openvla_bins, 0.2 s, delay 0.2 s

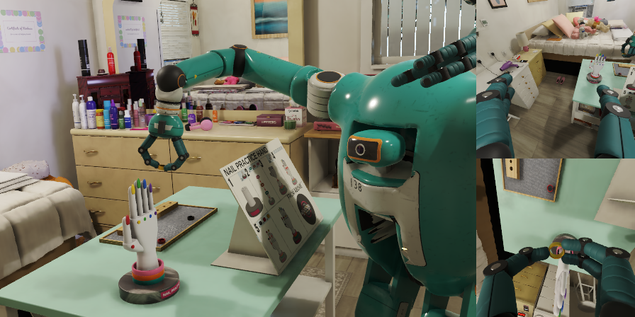R -198 29 1270, -13 97 20, 98 16 -13, 16, tips 0 -17 128, 12 16 130, -12 15 130. L 248 -117 692, -91 39 12, 9 -8 99, 126, tips 0 75 145, 12 -74 147, -12 -74 147. Base. Camera 564, -5 -97 -23

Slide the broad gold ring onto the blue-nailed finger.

122 128 92 127 148 121 1 128 128 128 128 128 128 128 128 128 128 128 128 128 128 128 255 128 128 128 128 128 128 128 128 128 128 128 128
